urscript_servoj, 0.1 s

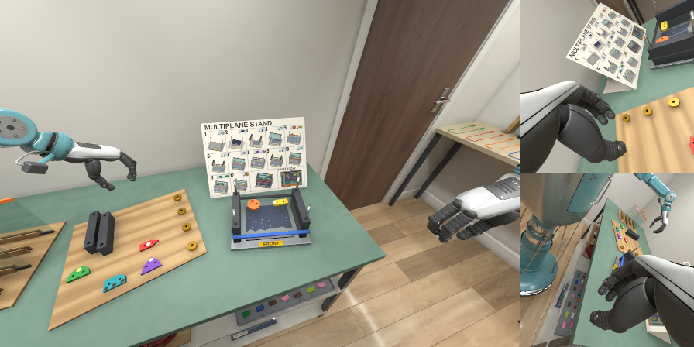R joints 85 82 -69 102 125 -87 -71, 383 -369 232, 0 0 -100, -3 100 0, 26, tips 16 26 125, 24 67 126, 6 68 126. L joints 94 79 -83 92 104 -60 -23, 505 430 216, 0 0 -100, -84 54 0, 37, tips 15 -20 124, 23 -72 126, 7 -73 125. Torso joints 311. Base. Head 4 39. Camera 152 6 557, 77 6 -63, 7 -100 0
servoj([1.4750, 1.4340, -1.2077, 1.7728, 2.1852, -1.5136, -1.2383]) # right
rq_move(185) # right
set_thumb([0.016, 0.026, 0.125]) # right
set_index([0.024, 0.067, 0.126]) # right
set_middle([0.006, 0.068, 0.126]) # right
servoj([1.6400, 1.3871, -1.4420, 1.6055, 1.8077, -1.0408, -0.4060]) # left
rq_move(156) # left
set_thumb([0.015, -0.020, 0.124]) # left
set_index([0.023, -0.072, 0.126]) # left
set_middle([0.007, -0.073, 0.125]) # left
set_torso([0.311])
set_base([0.000, 0.000, 0.0000])
set_head([0.0717, 0.6877])

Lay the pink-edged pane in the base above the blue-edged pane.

servoj([1.6437, 1.4237, -1.4136, 1.5261, 1.8002, -1.0714, -0.4006]) # left
set_base([0.000, 0.000, 0.0004])
set_head([0.0733, 0.6885])
